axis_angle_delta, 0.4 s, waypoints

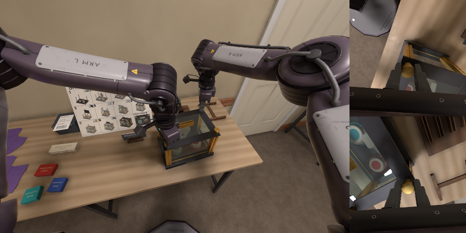R 632 -105 206, 0 0 -100, 100 -7 0, 23. L 415 49 204, 0 0 -100, 83 56 0, 23. Base. Head 3 46. Camera 138 4 642, 69 4 -72, 5 -100 0

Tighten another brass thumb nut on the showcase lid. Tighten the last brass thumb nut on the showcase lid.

right position: -0.1 0.0 0.0; rotation: 0.00 0.00 -1.00 53.6; gripper: 1.5
left position: 0.0 0.0 -0.1; rotation: 0.00 0.00 -1.00 53.2; gripper: 1.5
base: 0.0 0.0 0.0
head: 0.1 0.0
